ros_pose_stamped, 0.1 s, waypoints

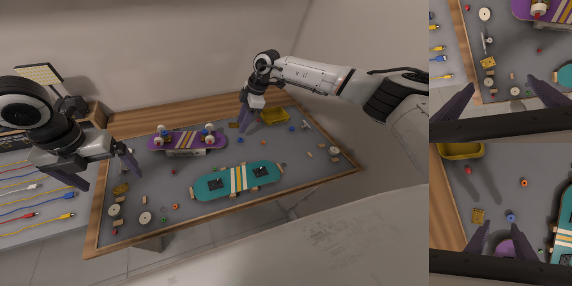R 556 -257 882, 2 16 -99, -97 24 2, 50. L 400 200 948, 0 0 -100, 0 -100 0, 128. Base. Camera 142 -21 1348, 59 -17 -79, -28 -96 0
right_pose: {position: {x: 0.5555, y: -0.2568, z: 0.8816}, orientation: {x: -0.615, y: 0.784, z: 0.057, w: 0.060}}
right_gripper: {position: 0.0499}
left_pose: {position: {x: 0.3999, y: 0.2002, z: 0.9478}, orientation: {x: -1.000, y: 0.000, z: -0.001, w: 0.001}}
left_gripper: {position: 0.1280}
base: {forward: 0.0000, left: 0.0000, turn_left: 0.000}

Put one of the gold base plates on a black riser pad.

right_pose: {position: {x: 0.6005, y: -0.2577, z: 0.8708}, orientation: {x: -0.594, y: 0.804, z: 0.018, w: 0.024}}
left_pose: {position: {x: 0.4000, y: 0.2003, z: 0.9475}, orientation: {x: -1.000, y: 0.000, z: 0.000, w: 0.000}}
base: {forward: 0.0002, left: 0.0000, turn_left: 0.000}
